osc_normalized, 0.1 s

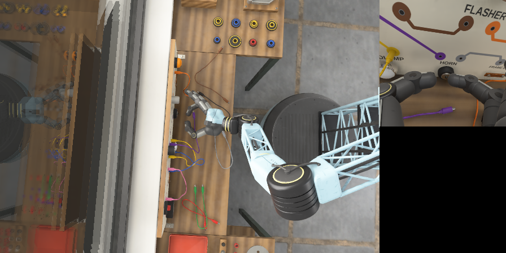R 802 -39 97, 89 -16 -42, -11 -98 14, 18, tips 0 -22 158, 30 111 167, 0 19 160, -30 112 166. Base. Camera 793 118 1467, 0 -9 -100, -100 -3 1

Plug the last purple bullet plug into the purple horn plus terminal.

[-0.030, -0.021, -0.003, 0.004, 0.028, -0.095, 0.62, 0.000, 0.000, 0.000, 0.000, 0.024, -0.021, 0.000, 0.000, 0.000, 0.000, 0.017, -0.014, 0.000, 0.000, 0.000]
